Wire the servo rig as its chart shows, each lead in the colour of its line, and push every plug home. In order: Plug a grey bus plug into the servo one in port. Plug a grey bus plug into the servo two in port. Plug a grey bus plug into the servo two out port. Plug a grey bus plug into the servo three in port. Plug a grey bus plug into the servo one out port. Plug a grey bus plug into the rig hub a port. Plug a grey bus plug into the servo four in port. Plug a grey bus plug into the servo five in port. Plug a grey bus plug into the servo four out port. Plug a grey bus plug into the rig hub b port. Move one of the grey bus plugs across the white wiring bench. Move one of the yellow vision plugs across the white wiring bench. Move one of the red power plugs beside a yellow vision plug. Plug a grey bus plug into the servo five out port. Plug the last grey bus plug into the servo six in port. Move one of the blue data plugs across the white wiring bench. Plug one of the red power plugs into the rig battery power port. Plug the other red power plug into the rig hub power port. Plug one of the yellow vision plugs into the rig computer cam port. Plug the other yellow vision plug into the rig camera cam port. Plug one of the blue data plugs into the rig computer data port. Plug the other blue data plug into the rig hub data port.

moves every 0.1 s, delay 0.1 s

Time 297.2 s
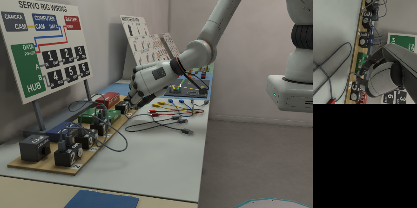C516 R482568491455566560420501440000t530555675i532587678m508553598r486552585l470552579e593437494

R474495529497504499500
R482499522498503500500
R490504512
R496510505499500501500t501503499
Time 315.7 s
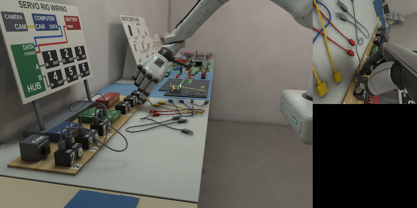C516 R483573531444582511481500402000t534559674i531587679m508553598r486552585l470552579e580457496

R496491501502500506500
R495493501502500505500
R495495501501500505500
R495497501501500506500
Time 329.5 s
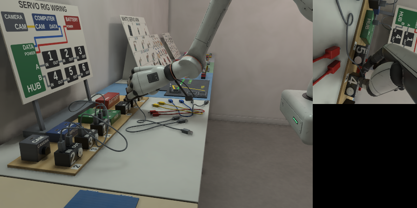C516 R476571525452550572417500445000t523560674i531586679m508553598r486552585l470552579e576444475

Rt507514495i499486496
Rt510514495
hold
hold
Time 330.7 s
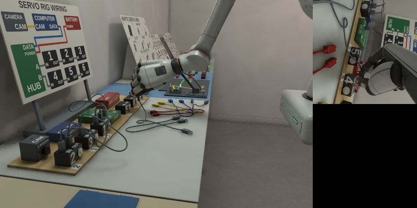C516 R481567525440556557427491432000t530560675i531587679m508553598r486552585l470552579e584441480

R514504507490484499500
R513504507492484496500
R512503507493484494500
R510503506495483493500
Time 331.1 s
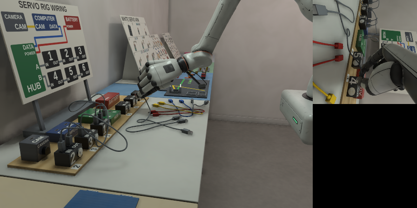C516 R485569526432563537443485419000t530560675i531587679m508553598r486552585l470552579e587444488

R509503505497484492500
R508502504499485490500
R507502503500485489500
R506502503501486488500
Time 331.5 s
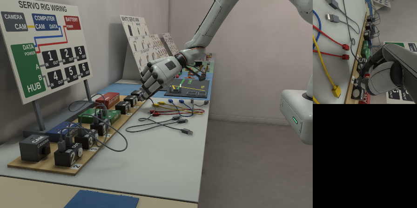C516 R489571527434573519462489408000t530560675i531587679m508553598r486552585l470552579e587449494

R505502503503487488500
R502501503504489489500
R498502502503492491500
R490504502502496494500
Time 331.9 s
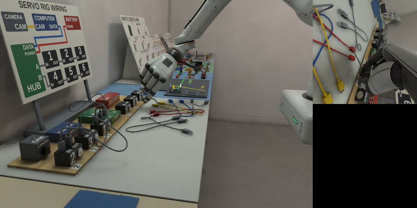C516 R490573528445583510480498402000t530560675i531587679m508553598r486552585l470552579e583453495

R485505503
R488503502501500499500
R493499501
R496494501501500503500
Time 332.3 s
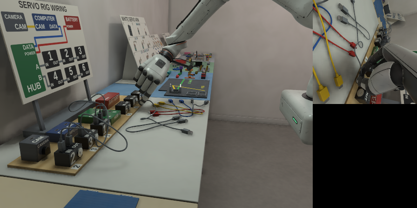C516 R485575529447584511481500402000t530560675i531587679m508553598r486552585l470552579e580457496

R497491500501500505500
R497490500501500506500
R495491501502500506500
R493492502502500506500
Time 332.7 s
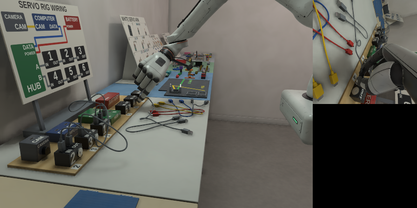C516 R483571529441580512481500402000t533560675i531587679m508553598r486552585l470552579e581455495

R493494501501500506500
R494497501501500506500
R496500500501500505500
R497499500501500506500
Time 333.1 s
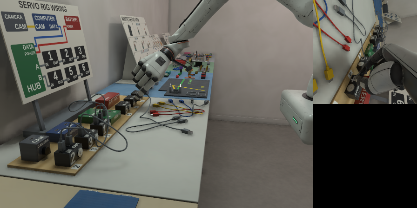C516 R480570530435575513481500402000t534560674i531587679m508553598r486552585l470552579e581455495

R497497500501500506500
R497497500502500506500
R498495500502500506500
R502485499500501503500
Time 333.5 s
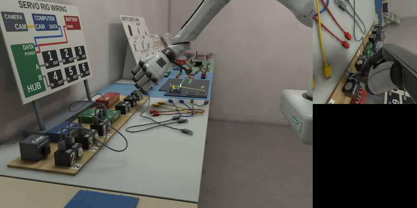C516 R479569530429569514481500402000t534560674i531587679m508553598r486552585l470552579e582455496

R505474499499503500500
R503477498499509498500
R499489497497515496500
R496496497497517495500
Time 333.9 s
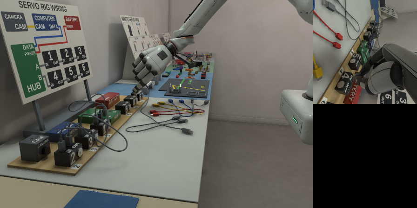C516 R479561530433571521468499405000t534560675i531587679m508553598r486552585l470552579e585447491

R495497498497517494500
R496497498497517495500
R496498497498517496500
R496498497498518496500
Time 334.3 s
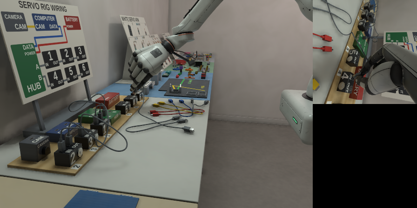C516 R478561530445577532447498415000t534560675i531587679m508553598r486552585l470552579e586444486

R495498498498518496500
R495498499498518496500
R495498498498517497500
R495498498499518497500
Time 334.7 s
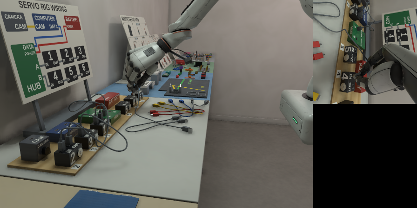C516 R476561530462582543424499435000t534560675i531587679m508553598r486552585l470552579e585439479

R495498498499518497500
R495498498499518498500
R495498499499518499500
R495498499500518499500
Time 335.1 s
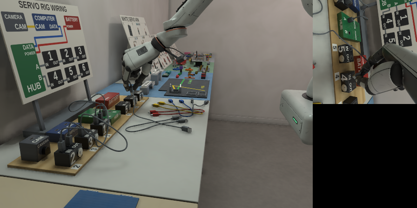C516 R474561530479584549409501459000t534560675i531587679m508553598r486552585l470552579e584438473

R494498499500518499500
R494498499499518499500
R495498500499518500500
R495497500500518500500
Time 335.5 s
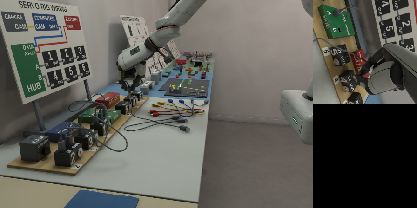C516 R473562530494586551401502485000t534560675i531587679m508553598r486552585l470552579e581438469

R494497500501518501500
R494496500501518502500
R495497500500516502500
R496500500500512501500
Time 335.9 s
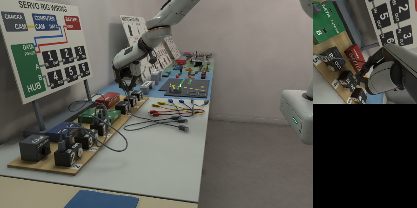C516 R471561530506586550401500512000t534560675i531587679m508553598r486552585l470552579e577440466

R498504500501508500500
hold
R500500500
hold
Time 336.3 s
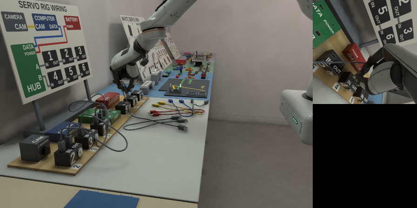C516 R471562530510586550402500519000t534560675i531587679m508553598r486552585l470552579e575442466

hold
hold
hold
R501500500
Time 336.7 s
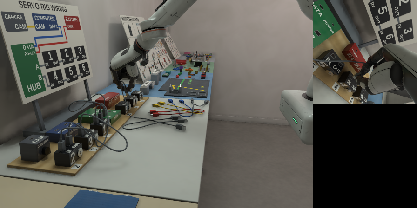C516 R470562530510586550402500519000t534560675i531587679m508553598r486552585l470552579e575442466

hold
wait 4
R502498500
R502492500
R501486500
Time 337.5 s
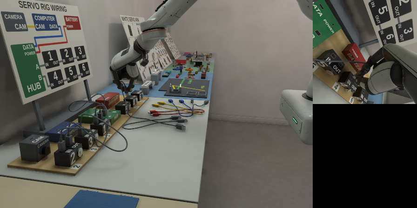C516 R471562530510586550402500519000t534560675i531587679m508553598r486552585l470552579e575441465

R501489500
hold
hold
hold
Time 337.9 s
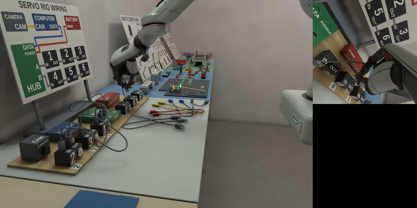C516 R471559531510586550402500519000t534560675i531587679m508553598r486552585l470552579e576440465

hold
R500499499
R499499498 B499499500
R498499498 B498498500
